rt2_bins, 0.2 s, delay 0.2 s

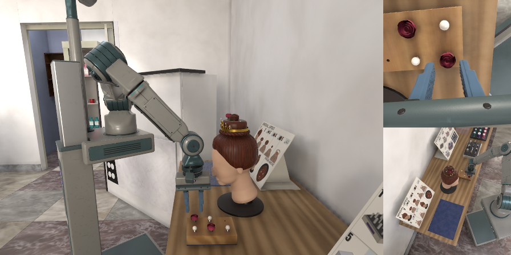R 131 -483 789, 2 -2 -100, -81 59 -3, 34. Camera -260 -1018 1183, 58 80 -18, 81 -59 -2

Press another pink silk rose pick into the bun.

0 128 128 128 128 128 126 177
